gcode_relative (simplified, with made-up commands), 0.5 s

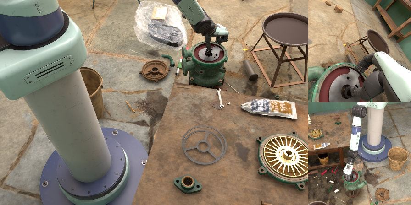R 713 77 332, 7 1 -100, 99 11 7, 42, tips 15 17 124, 24 74 125, 7 74 126, -10 40 66, -22 39 60. Camera -54 -648 1187, 32 55 -77, 82 -57 -6

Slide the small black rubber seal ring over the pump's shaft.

G91 G1 X3.2 Y1.4 Z-3.3 A-0.9 B6.2 C-0.1 S24.7
M100 (thumb) 0.2 3.3 0.5
